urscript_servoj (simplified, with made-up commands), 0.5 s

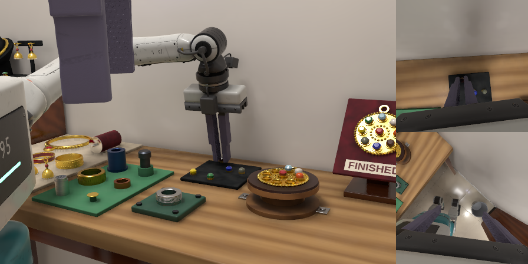R joints 161 37 -112 88 -35 115 -127, 309 -207 303, 0 0 -100, 0 -100 0, 128. L joints 134 69 -126 99 -87 94 -93, 452 460 30, 10 19 -98, 88 -47 0, 12. Torso joints 212. Base. Camera 357 -511 331, 4 97 -24, 100 -5 -3
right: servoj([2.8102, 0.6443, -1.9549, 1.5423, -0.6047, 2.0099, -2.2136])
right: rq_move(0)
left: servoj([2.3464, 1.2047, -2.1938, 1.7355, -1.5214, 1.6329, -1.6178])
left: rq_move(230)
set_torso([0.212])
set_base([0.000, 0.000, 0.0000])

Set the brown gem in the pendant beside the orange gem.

left: servoj([2.3275, 0.9844, -2.0881, 1.6604, -1.3885, 1.6863, -1.5252])
left: rq_move(255)
set_base([0.000, 0.000, -0.0003])
